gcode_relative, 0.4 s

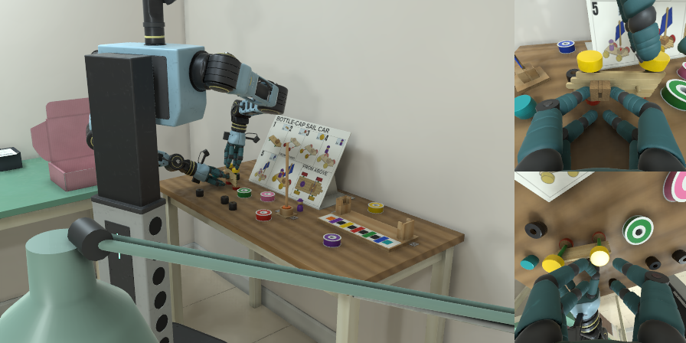R 458 8 108, -18 13 -98, -71 -70 3, 32, tips 18 -23 131, 19 25 131, -19 24 131, -19 -24 131. L 480 66 28, 74 -53 -42, -58 -81 0, 22, tips 19 19 131, 19 -19 131, -19 -11 128, -19 12 128. Base. Camera -1201 -1148 719, 81 51 -30, 53 -85 0

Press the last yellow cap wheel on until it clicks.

T1 G91 G1 X-0.9 Y2.2 Z-2.6 A-6.4 B-7.8 C0.4 S21.2
T1 M100 (thumb) 0.0 2.3 -0.2
T1 M100 (index) 0.0 -2.5 -0.2
T1 M100 (middle) 0.0 -1.8 0.1
T1 M100 (ring) 0.0 1.9 -0.1
T2 G91 G1 X0.0 Y0.0 Z0.0 A0.0 B0.0 C0.0 S6.6
